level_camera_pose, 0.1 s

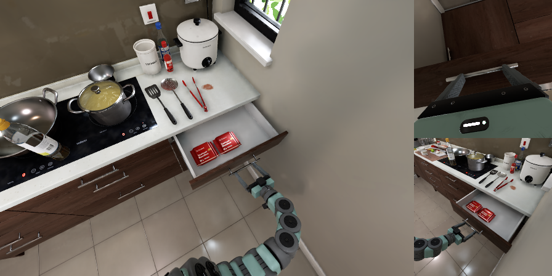R 205 818 248, -42 45 79, -88 0 -47, 103. Base. Camera 1577, 0 88 47, 100 0 0
R551704312458545579412500453103 B500500500

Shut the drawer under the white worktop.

R544704325458544579412500453104
